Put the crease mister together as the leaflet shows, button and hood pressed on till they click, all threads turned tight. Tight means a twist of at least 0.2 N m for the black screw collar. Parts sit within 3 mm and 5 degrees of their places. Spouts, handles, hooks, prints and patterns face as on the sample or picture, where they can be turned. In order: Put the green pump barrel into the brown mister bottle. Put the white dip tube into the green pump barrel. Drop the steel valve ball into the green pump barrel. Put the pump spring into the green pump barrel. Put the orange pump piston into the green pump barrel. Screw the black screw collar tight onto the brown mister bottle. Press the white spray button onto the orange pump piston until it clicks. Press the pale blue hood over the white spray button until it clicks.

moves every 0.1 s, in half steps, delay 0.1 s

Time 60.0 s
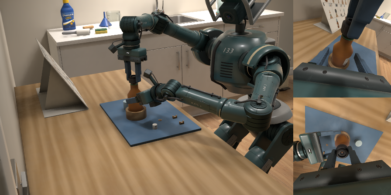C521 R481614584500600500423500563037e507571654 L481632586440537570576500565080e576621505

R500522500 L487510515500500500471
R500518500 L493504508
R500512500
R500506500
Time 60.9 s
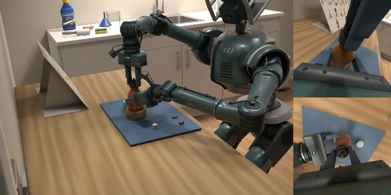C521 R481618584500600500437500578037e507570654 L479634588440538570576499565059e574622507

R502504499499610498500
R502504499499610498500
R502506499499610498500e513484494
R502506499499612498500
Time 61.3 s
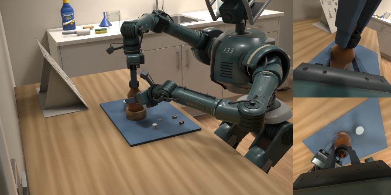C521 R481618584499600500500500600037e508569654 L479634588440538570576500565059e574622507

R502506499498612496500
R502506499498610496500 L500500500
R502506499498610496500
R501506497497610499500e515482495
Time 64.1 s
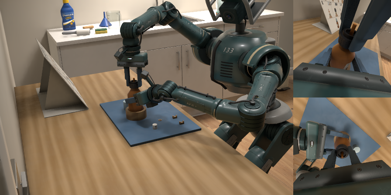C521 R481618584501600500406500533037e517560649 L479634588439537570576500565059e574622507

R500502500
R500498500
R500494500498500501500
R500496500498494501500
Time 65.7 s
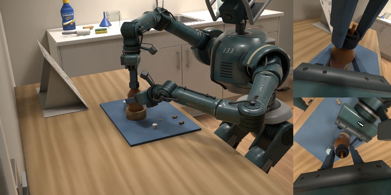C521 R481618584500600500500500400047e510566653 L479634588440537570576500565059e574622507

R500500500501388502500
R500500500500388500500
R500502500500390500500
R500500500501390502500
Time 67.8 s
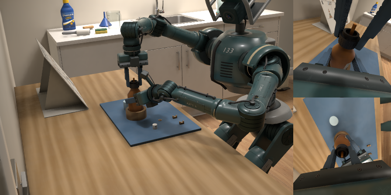C521 R481618584500600500600500507038e506573654 L479634588440538570576500565059e574622507

R502500499499602498500
R502500499499602498500
R502502499499602498500
R502502499499602498500
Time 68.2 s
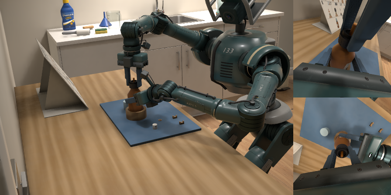C521 R481618584499600501579501438038e508570654 L479634588440538570576500565059e574622507

R502502499496602497500
R502502499496602497500
R501502497496602497500e511484499
R501502497497602499500
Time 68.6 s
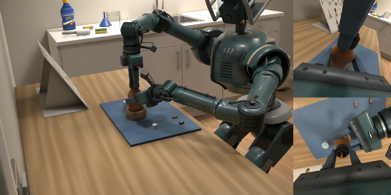C521 R481618584500600501517501401038e510567653 L479634588440538570576500565059e574622507

R501502497497602499500
R501502497496602500500
R499502498496602500500
R499502498496602500500
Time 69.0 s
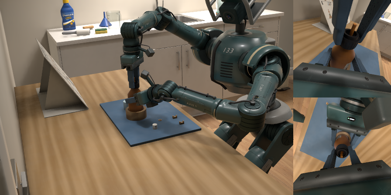C521 R481618584500600501454501411038e511565652 L479633588439537570576501565059e574622507

R499502498496602500500
R499502498496598502500
R499502498498576501500
R499502498498552501500
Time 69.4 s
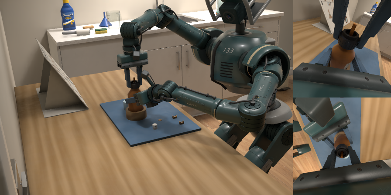C521 R481619584501600501406501467038e514563651 L479633588439537570576500565059e574622506

R499502498499538503500e510488497
R499502498499536503500
R499502498499536503500
R497502499498536501500
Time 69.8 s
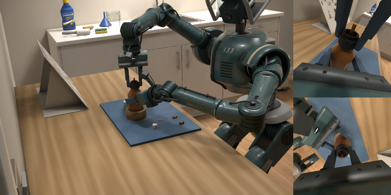C521 R481619584501600501401501490038e515562650 L479633588440537571576500565059e574622507

R500500500500498500500 L500500500500500500500
hold
hold
hold
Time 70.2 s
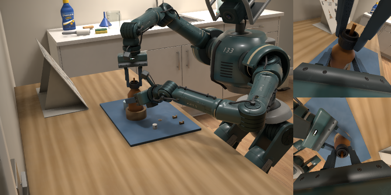C521 R481619584500600500400501494038e515561650 L479633588439537570575500566059e574622506

hold
R500500500500496500510 L501500502500504500517
hold
hold
hold
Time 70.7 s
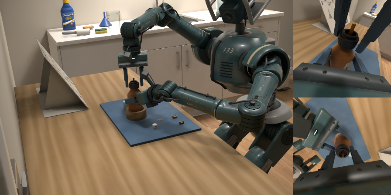C521 R481619584500600500400500493048e515561650 L479633588440537571576501565073e574622507

hold
hold
R500486500 L512494488
R501470502 L523488473
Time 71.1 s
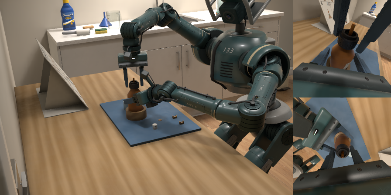C521 R481618584501600500400501492048e515561650 L479633588440537571577500564076e575622506

R500452504 L534482459
R500444513 L539480452496500497460
R500444536 L541488447482506486500
R500450560 L541500442467512474500
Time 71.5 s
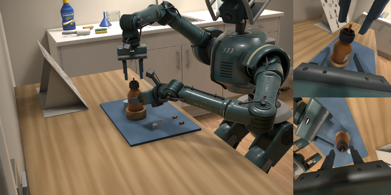C521 R481608586501600500400501492048e517558653 L486630579441540570577501564067e584619502

R499464580 L539516439450518462500e488444497
R498476592 L538526432438520455500e463432507
R499488598e506470595 L535534430430522452500
R501494602 L532538429429522454500
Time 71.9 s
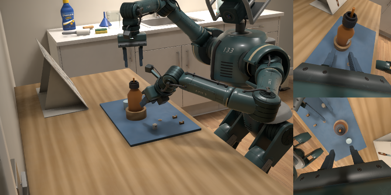C521 R481602600500600500400500492048e517552666 L493633567461571558583501555036e581610502

R501496599 L527536440438518463500
R501498598 L518536456452514474500
R500498582 L508522476472508484500
R500498564 L503508492488502494500
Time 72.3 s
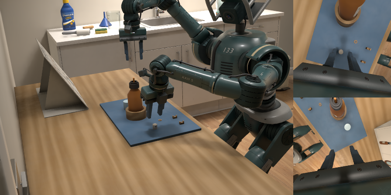C521 R481601624501600500400501492048e520548690 L499641553490597521590500543036e570601507

R500498536e498506532
hold
hold
hold
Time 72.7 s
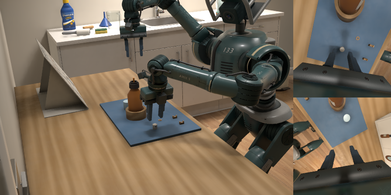C521 R481601630501600500400501492048e520549694 L499641553490598519590501543036e570601507

L500514504
L499528507502500499490
L497540508501498497500
L496540506
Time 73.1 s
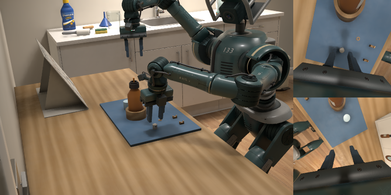C521 R481601630501600500400501492048e520549694 L499645554491598519590500543031e569603507

L498532505
L498522505
hold
hold
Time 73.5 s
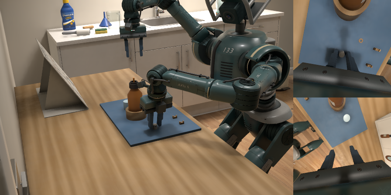C521 R481601630501600500400501492048e520549694 L499651555491598519590499543026e569605508

hold
L501500497500500500483
hold
L500500500
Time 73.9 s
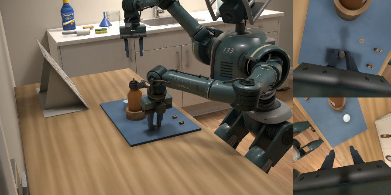C521 R481601630501600500400501492048e520549694 L499651555491598519590500543018e569605508

hold
hold
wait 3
L500486500500496500500
L498468501500488500500
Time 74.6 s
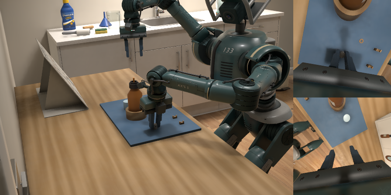C521 R481601630501600500400501492048e520549694 L499650555491598519590499544017e569605508

L494444505500470500500
L488426512500452500500
L483416524499434498500
L476412534501422497500e471444527
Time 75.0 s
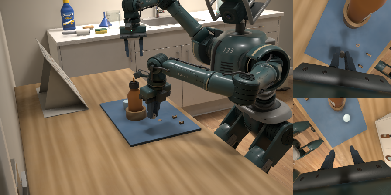C521 R481601630501600500400501492048e520549694 L497638557486598516575500566017e568600509

L472414543502416499500e463438538
L468418549500416500500e457436550
L464424555499416498500
L462430559501416497500
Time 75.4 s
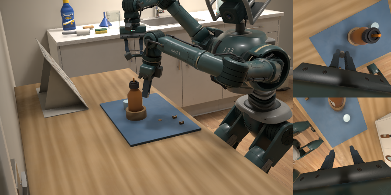C521 R481601630501600500400501492048e520549694 L490618567480598503518500598017e558585520

L462438563502418499500
L460446564500422500500
L464462559500438500500
L473480549500456500500
